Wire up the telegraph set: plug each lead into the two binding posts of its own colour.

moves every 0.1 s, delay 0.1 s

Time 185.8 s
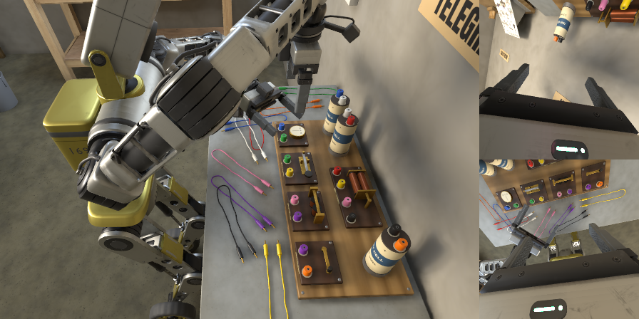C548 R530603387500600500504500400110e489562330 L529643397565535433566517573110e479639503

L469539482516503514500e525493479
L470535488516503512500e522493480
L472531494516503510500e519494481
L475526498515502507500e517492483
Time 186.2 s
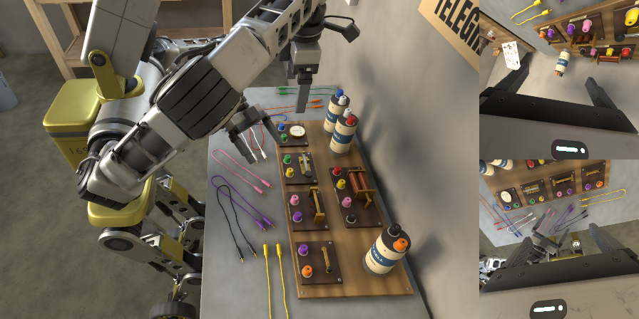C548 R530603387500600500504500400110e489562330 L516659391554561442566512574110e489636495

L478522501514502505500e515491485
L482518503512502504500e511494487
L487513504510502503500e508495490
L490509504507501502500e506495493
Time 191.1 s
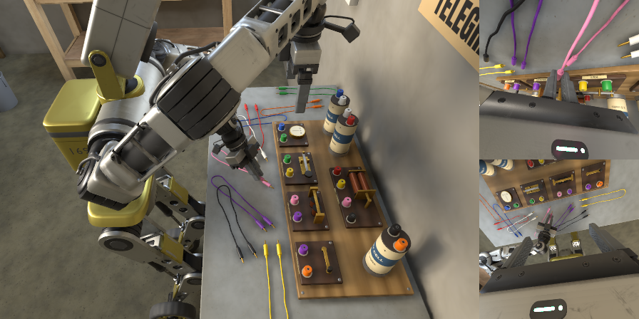C548 R530603387500600500505500400110e489562330 L515697405548585478541501591010e488648489

L499489516504468512500
L499489515503469513500
L499490514501469513500
L499491514499469513500e506497491
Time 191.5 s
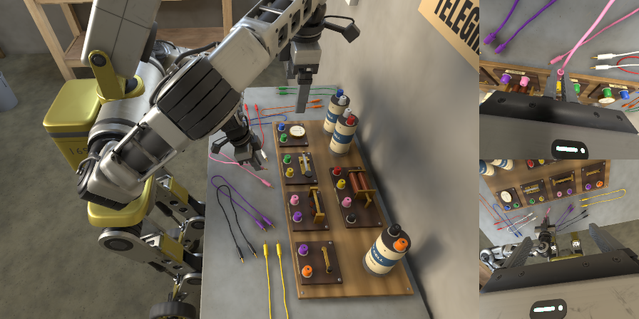C548 R530603387500600500505500400110e489562330 L514692412535594502494501600010e492649482

L498492513498469513500e508486498
L499492512496469512500e509477503
L499493510495469512500e505481507
L499494508493469511500e499493508
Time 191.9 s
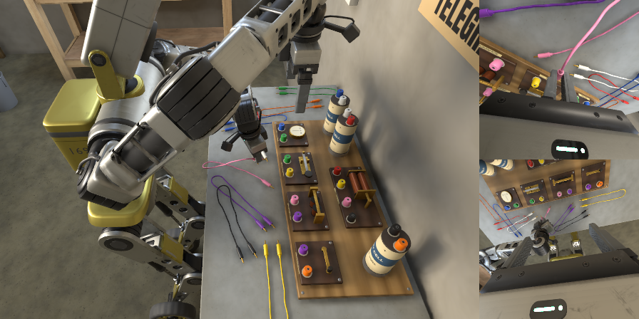C548 R530603387500600500505500400110e489562330 L513689417514599508449500586010e495642483

L499495506492469510500
L500496505491469509500
L501497503490469508500
L503498500489469507500
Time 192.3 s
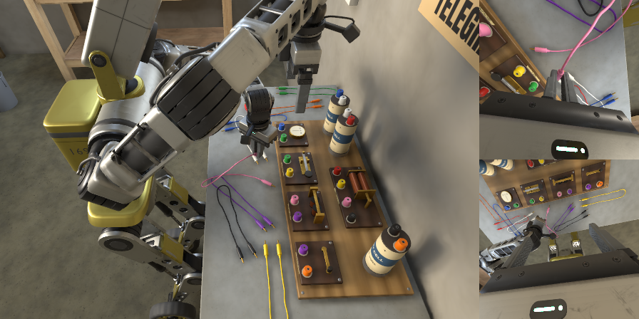C548 R530603387500600500505500400110e489562330 L513687419499600497415500553010e491644488

L506498499488469506500
L509498496487469504500
L512498493487469502500
L517498490487470500500
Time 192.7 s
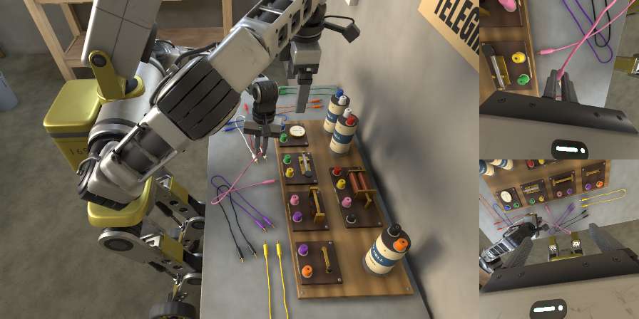C548 R530603387500600500505500400110e489562330 L517686417498597477400500508010e486648492

L523498488487470499500e491513500
L528498485487469498500e494515495
L533497482488469496500
L539496478488469494500
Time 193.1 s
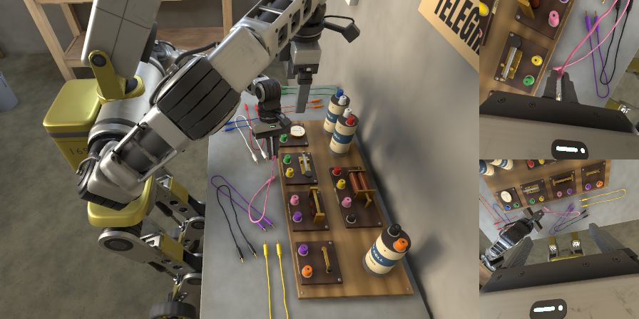C548 R530603387500600500504500400110e489562330 L529685411516591462407500462010e483653491

L544496476488469493500
L548495474489469492500
L551495472491468491500
L553495470492468490500
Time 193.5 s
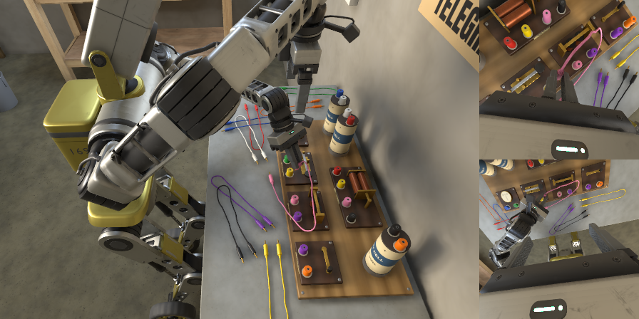C548 R530603387500600500505500400110e489562330 L550683400544581462435500424010e488659478

L555495470493469488500
L554496472495470487500
L549498473496472488500
L539503478497479491500
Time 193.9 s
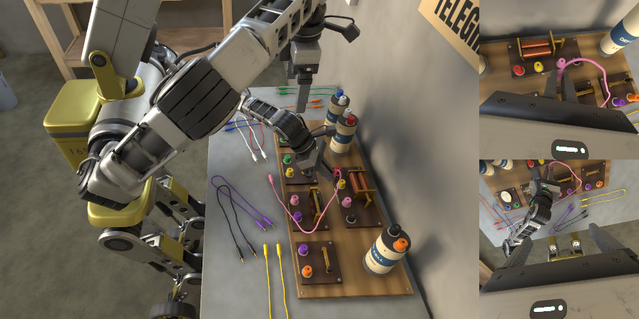C548 R530603387500600500505500400110e489562330 L573682388570569482475500403010e494660455

L528509484499487494500
L518515490500494497500
L509517494
L503511498
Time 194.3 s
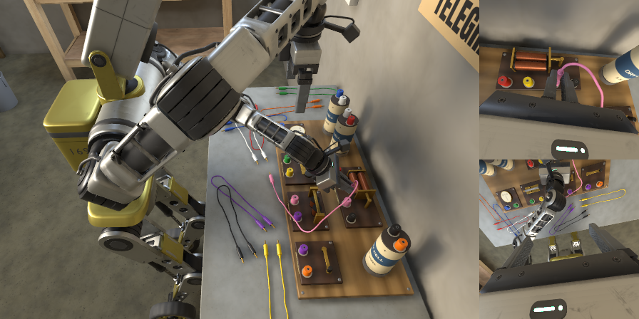C548 R530603387500600500505500400110e489562330 L582688383575565490487499401010e494659443

L501504500
hold
hold
L499502500
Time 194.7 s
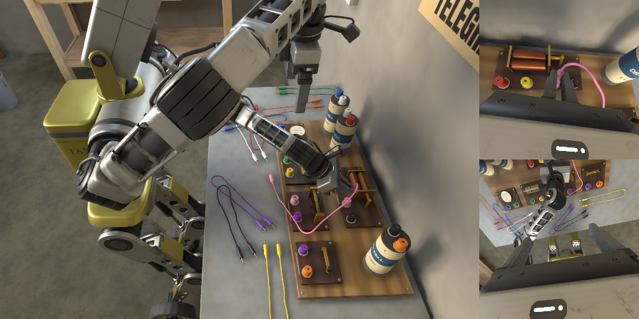C548 R530603387500600500505500400110e489562330 L582689383575565490487500401010e494659443

L499505499
L500507500
L500506500
L500505500
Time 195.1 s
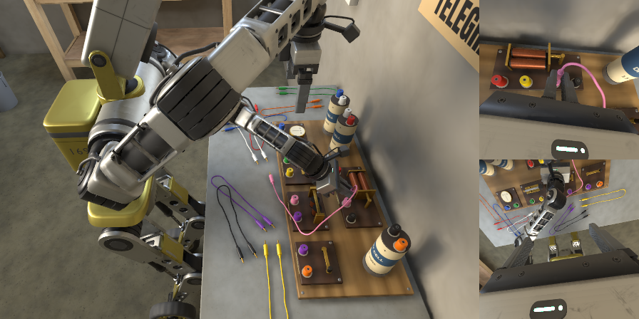C548 R530603387500600500505500400110e489562330 L582691383575565490487500401010e494660443

L500504500
L500504499
L500503500
L500502500
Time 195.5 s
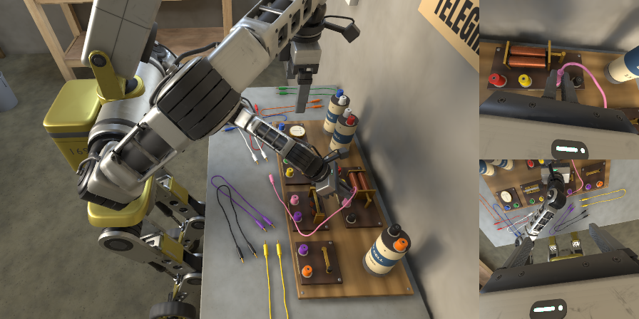C548 R530603387500600500505500400110e489562330 L582693383575565490487500401010e493661443

hold
L500501500500500500500
hold
L500502500
L500506500
L500510500
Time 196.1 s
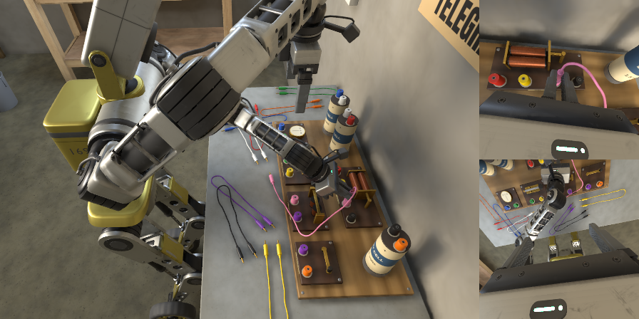C548 R530603387500600500505500400110e489562330 L582693383576565490486500401010e493661443

L500514501500500502500e500499500
L499514502
L499518502501500503500
L499522503
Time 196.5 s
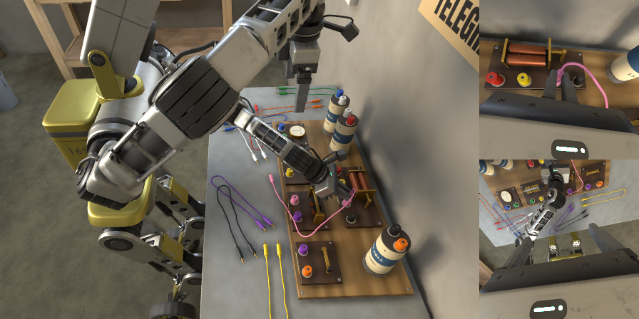C548 R530603387500600500505500400110e489562330 L582695383576564489486500401010e493661443

L499518503501499504500
hold
hold
hold
L499512502501500504500
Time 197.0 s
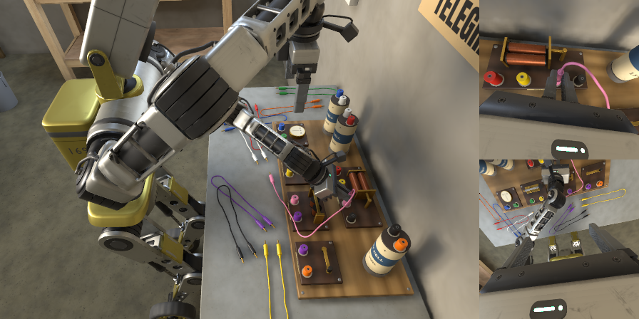C548 R530603387500600500505500400110e489562330 L582696383576564489486500401010e493661443

L500505500501500503500
L500501500500500502500
L500498499
L500497499
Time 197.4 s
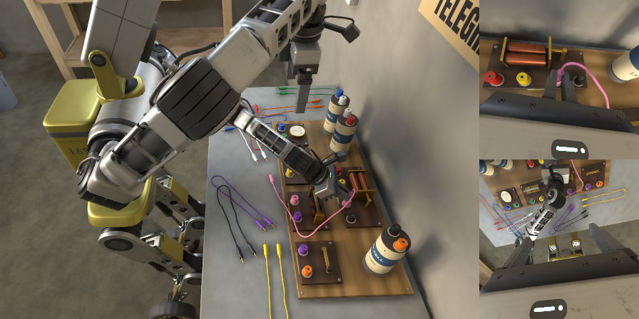C548 R530604387500600500504500400110e489562330 L582696383576565489486500401010e493661443

hold
hold
L500500500
hold
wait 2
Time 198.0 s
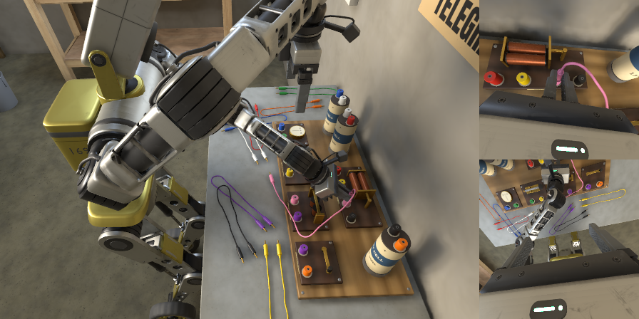C548 R530603387500600500505500400110e489562330 L582696383575565489486500401010e493661443

L500500500500500500514
hold
hold
hold
L498497501
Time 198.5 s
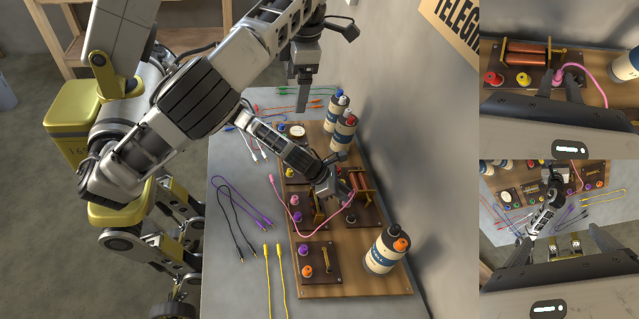C548 R530603387500600500505500400110e489562330 L582696383575565489486500401024e493661443

L493490501
L487482502502501501500
L479478505507506506500
L472480508511512512500
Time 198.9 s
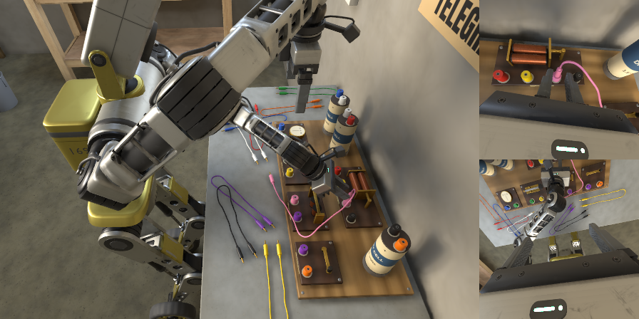C548 R530603387500600500505500400110e489562330 L576689384572568489482503402024e494661446

L469487510515517516500
L469496512518520518500
L469500512518520518500
L468502513518520519500
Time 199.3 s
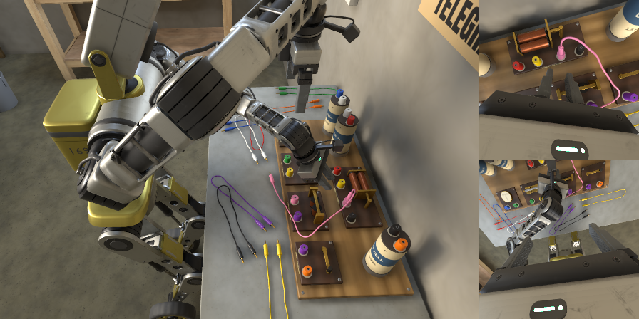C548 R530603387500600500505500400110e489562330 L563685388550586491454518413024e497655452

L467503514519520519500
L467503513519520519500
L466503513518520519500
L466503513518520519500e508484497
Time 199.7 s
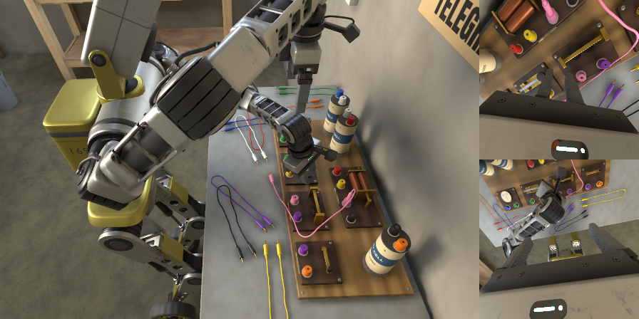C548 R530603387500600500505500400110e489562330 L548686394524597505425522437024e500651451

L467503513518520519500e511476498
L469503514518520519500e512472496
L471504513518519518500e510473494
L474507513516517516500e508478491
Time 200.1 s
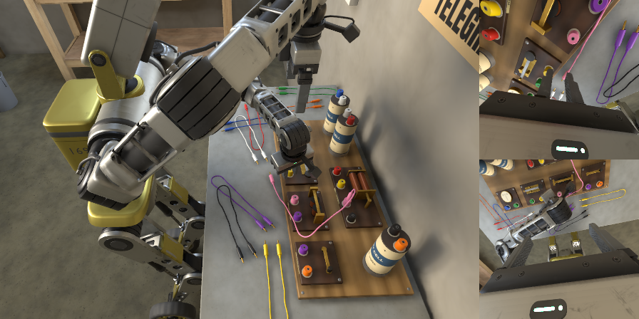C548 R530603387500600500504500400110e489562330 L534688400502596528406511468024e504640450

L479513511513514514500e504486492
L485518510509510510500e502493494
L491520508e501497500
L496517505501501501500e501498500
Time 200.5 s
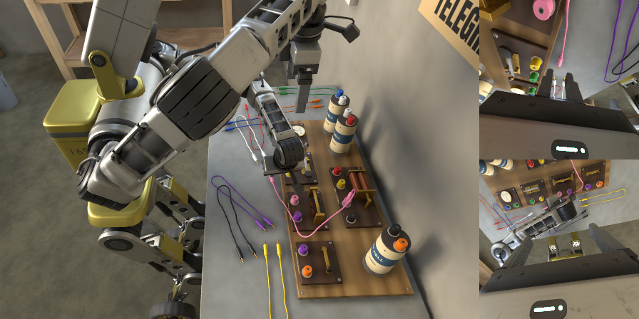C548 R530603387500600500505500400110e489562330 L527695404493591541401500484024e505636448

L499509503
hold
hold
L499509505500499500500e500500503
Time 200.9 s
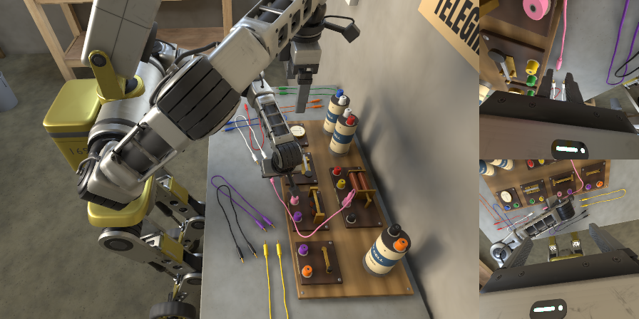C548 R530603387500600500505500400110e489562330 L527697405493591542401500484024e506635448

L498518510e500499507
L498522513500498500500e499503509
L499521512
L499519510
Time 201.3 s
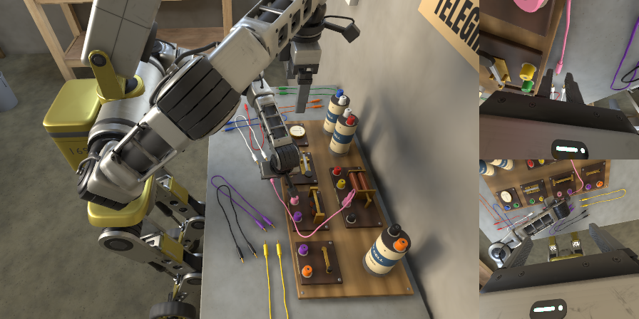C548 R530603387500600500505500400110e489562330 L526706410492591542402500482024e505637451

L499517507
L499513503
L500509501
hold
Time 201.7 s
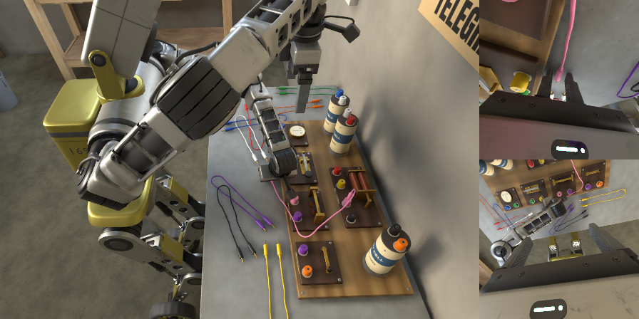C548 R530603387500600500505500400110e489562330 L526712412492591542402500482024e504640452

hold
L500500500500500500476
hold
hold
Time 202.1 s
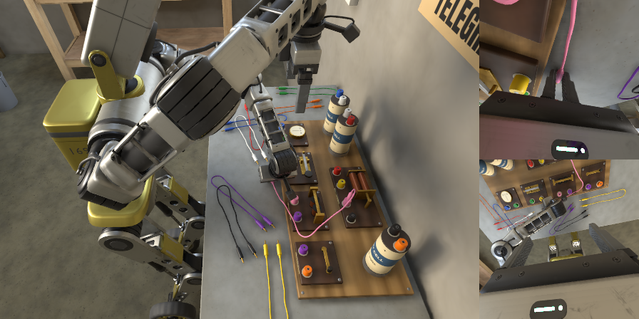C548 R530603387500600500505500400110e489562330 L526712412492591542402500482010e504640452

hold
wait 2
L500490499
L501478498498498499500
L503472495493493492500
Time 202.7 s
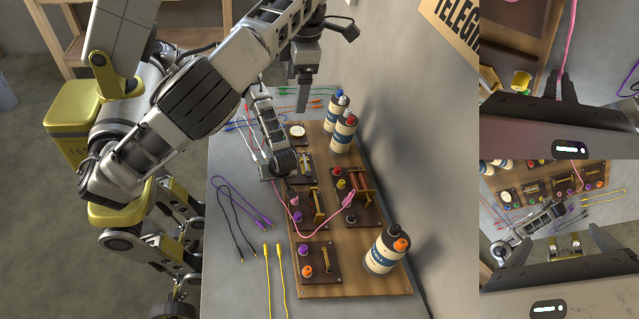C548 R530603387500600500505500400110e489562330 L526707411493591540402501481010e505638453

L505471492487489486500
L507476488482485482500
L509482485480483480500
L510486484480483479500e495498524
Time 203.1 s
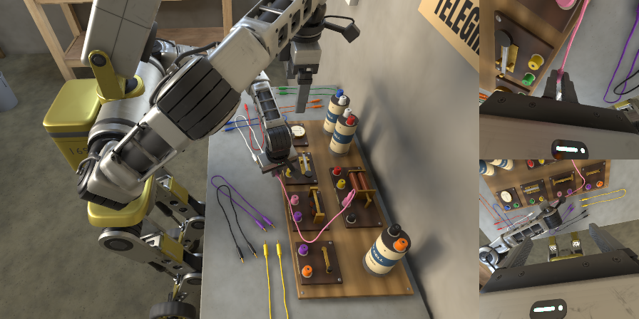C548 R530603387500600500505500400110e489562330 L529697406511598518411518458010e504635465

L510487483480483479500
L510487482480483479500
L511487482479483479500
L511487482479483479500
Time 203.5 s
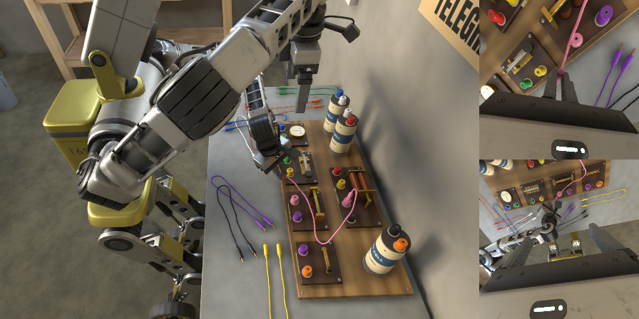C548 R530603387500600500505500400110e489562330 L534691398541591495433526431010e501637472

L511486482480483479500
L511486482480483479500
L511486483479483479500
L510488484480483479500
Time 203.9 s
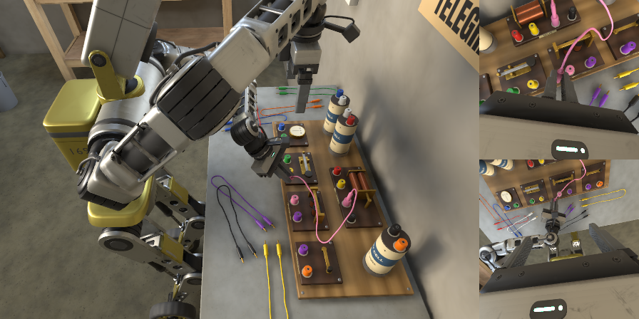C548 R530603387500600500505500400110e489562330 L539685391569570484461518410010e499645471

L509491485481483480500e495522484
L507497488484486482500
L506504491487489486500
L504512495492494492500
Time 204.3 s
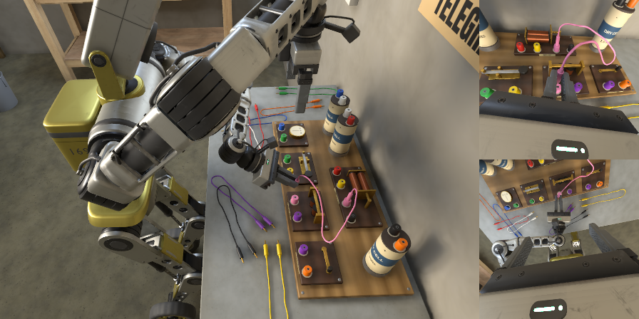C548 R530603387500600500505500400110e489562330 L542684385588546487485502401010e496655464

L502517497497498497500
L501512499
hold
L500500500
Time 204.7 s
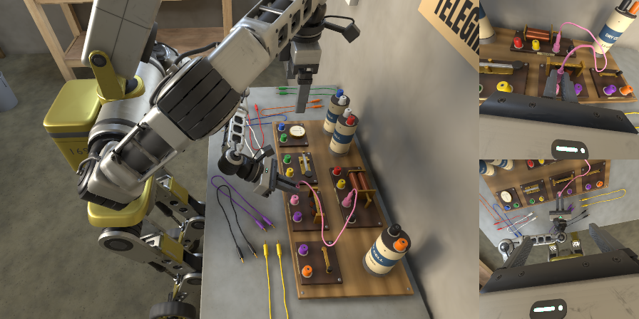C548 R530603387500600500505500400110e489562330 L542688385589543488486500401010e494658463

hold
hold
hold
hold
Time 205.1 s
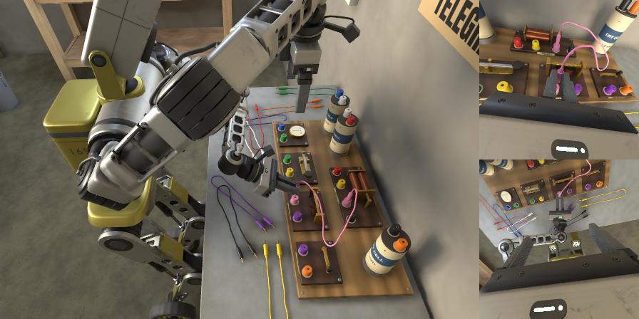C548 R530603387500600500505500400110e489562330 L542688385589543488486500401010e494658463

L500502500
L500505500
L500506500
L500506500
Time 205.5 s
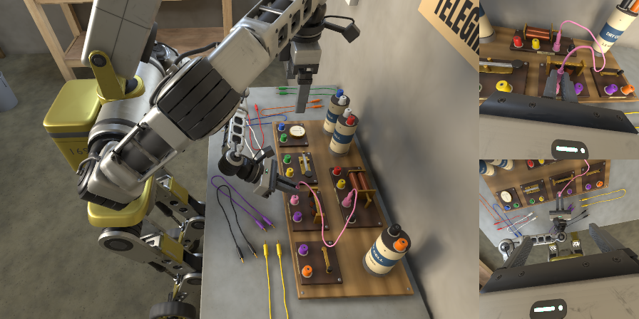C548 R530603387500600500505500400110e489562330 L542690385589543488486500401010e494658463

L500505500
L500505500
L500504500
L500503500
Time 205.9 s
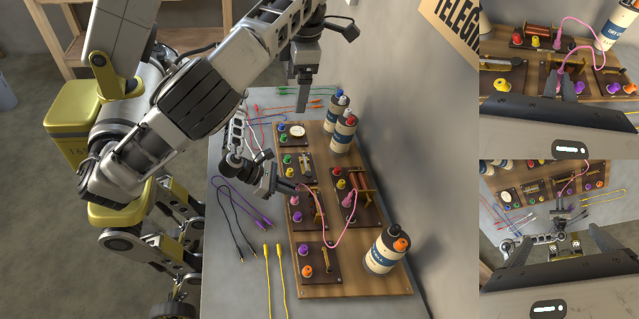C548 R530603387500600500505500400110e489562330 L542692385589543488486500401010e493659463

hold
hold
L500505500e501499499
L500509500e500500499
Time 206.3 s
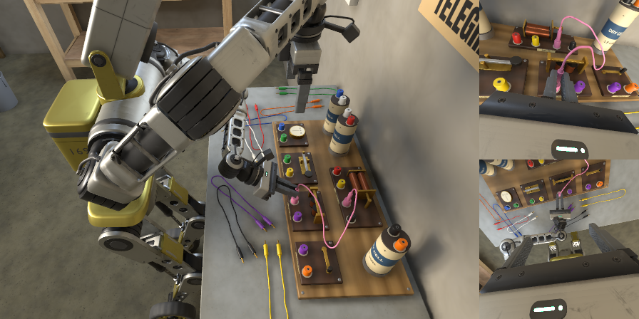C548 R530603387500600500505500400110e489562330 L542693385590543488486500401010e493659463

L500511501500500501500
L499512501500500502500
L499515502501500503500
L499517502501500504500
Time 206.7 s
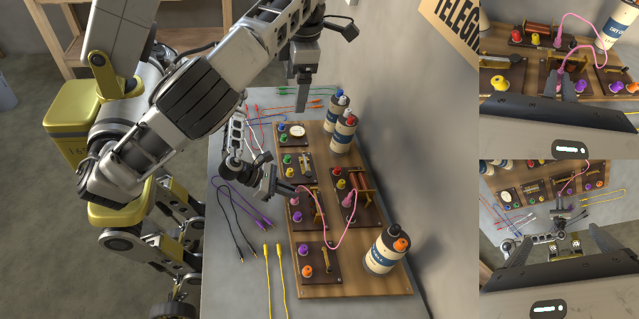C548 R530603387500600500505500400110e489562330 L542695385590542487486500401010e492660463

L499514502
hold
hold
L499508501501500503500
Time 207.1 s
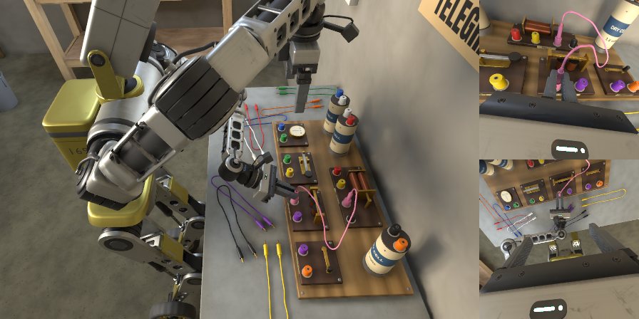C548 R530603387500600500505500400110e489562330 L542695385590542487486499401010e492660463

L500503501
L500500500501500502500
L500498500
hold
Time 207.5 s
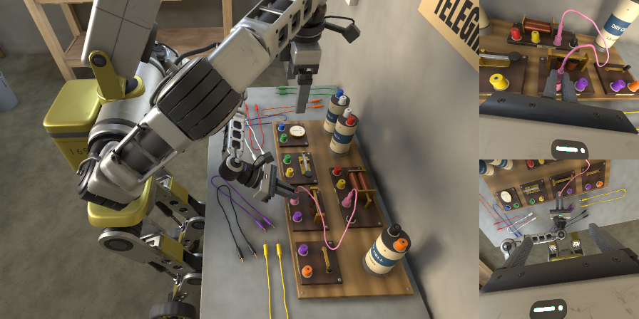C548 R530603387500600500504500400110e489562330 L542695385589544488486500401010e492660463

hold
L500497500500500499514
hold
hold
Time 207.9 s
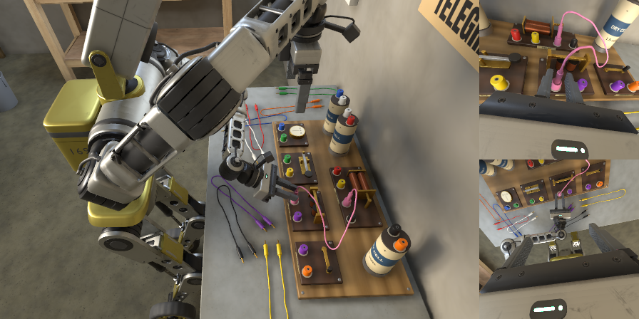C548 R530603387500600500505500400110e489562330 L542694385589543488486500401024e492660463

hold
L496497501
L489489501e502496502
L486485500501506503500e504490510
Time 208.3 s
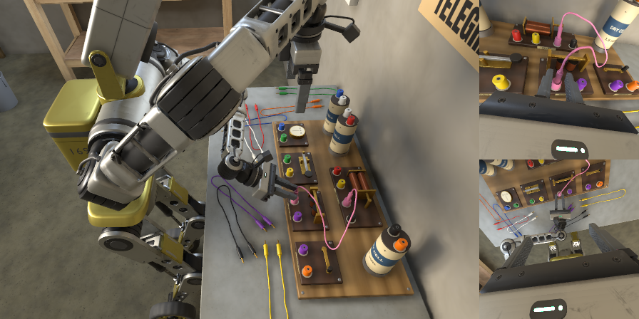C548 R530603387500600500505500400110e489562330 L540692385589543488486500401024e493659463

L485487498502516507500e505483523
L486490497503523511500e506475532
L487493496505527512500e506469534
L488496495506529512500e507463528
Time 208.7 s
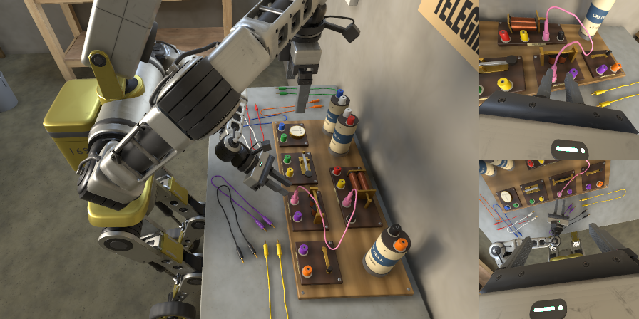C548 R530603387500600500505500400110e489562330 L534688384575556464456501410024e495649475

L489499495508529512500
L490499495509528511500
L491500495509526509500
L492501495509525508500
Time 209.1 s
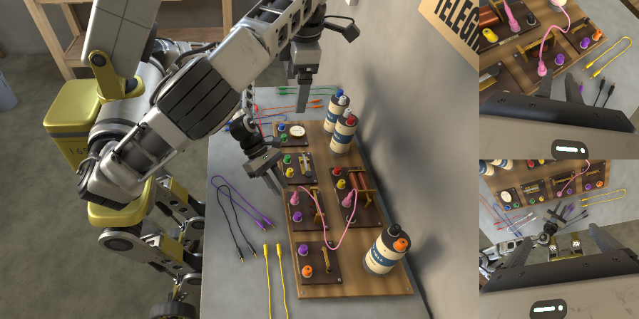C548 R530603387500600500505500400110e489562330 L530687382545571447423501436024e499632481

L492502495509524507500
L492501496509522506500
L492501496509521504500
L493501496509520503500
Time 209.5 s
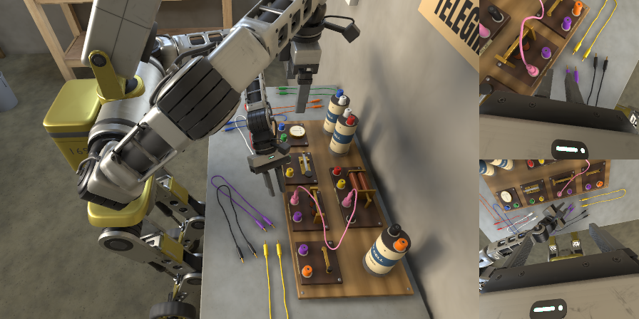C548 R530603387500600500505500400110e489562330 L526687379521581446406500465024e503618476

L493502497509520503500
L493502497510521502500
L492501495511522501500
L491501494512525500500e506497476
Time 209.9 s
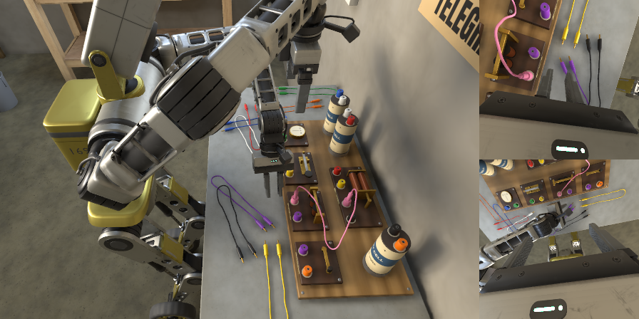C548 R530603387500600500505500400110e489562330 L524688378502589455400501496024e505615468

L490502494513528499500e506495471
L490501494514530498500
L491501494514531496500
L491502494513531494500
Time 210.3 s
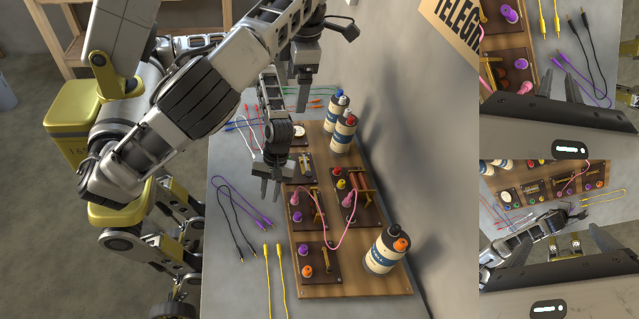C548 R530603387500600500505500400110e489562330 L519688375490597476408500539024e508613455

L491502494512530492500
L491502494511530491500e499491468
L491502494510530490500e497488471
L491501494509530488500
